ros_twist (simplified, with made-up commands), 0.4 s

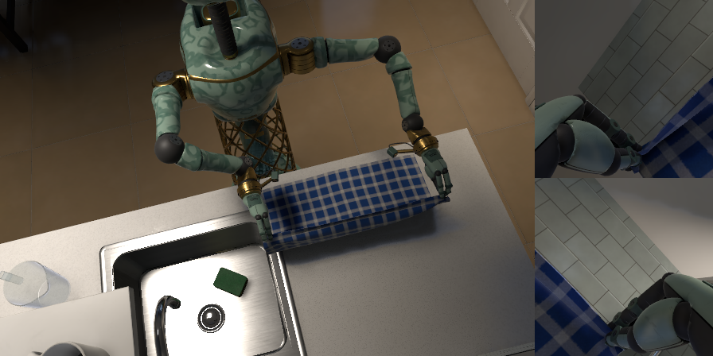R 515 -15 1068, 78 4 -62, 62 3 79, 0, tips 12 34 105, 18 41 105, 3 40 106. L 514 446 1066, 78 11 -62, -62 -9 -78, 0, tips 13 -36 105, 18 -42 105, 4 -36 104. Camera 874 36 2182, -42 -1 -91, 21 97 -11

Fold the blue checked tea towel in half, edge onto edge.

right_twist: {linear: {x: 0.048, y: 0.000, z: -0.063}, angular: {x: 0.00, y: -0.01, z: -0.01}}
right_gripper: {position: 0.000}
right_thumb: {thumb_x: 0.000, thumb_y: 0.000, thumb_z: 0.000}
right_index: {index_x: 0.000, index_y: 0.000, index_z: 0.000}
right_middle: {middle_x: 0.000, middle_y: 0.000, middle_z: 0.000}
left_twist: {linear: {x: 0.048, y: -0.001, z: -0.062}, angular: {x: 0.00, y: -0.02, z: -0.01}}
left_gripper: {position: 0.000}
left_thumb: {thumb_x: 0.000, thumb_y: 0.000, thumb_z: 0.000}
left_index: {index_x: 0.000, index_y: 0.000, index_z: 0.000}
left_middle: {middle_x: 0.000, middle_y: 0.000, middle_z: 0.000}
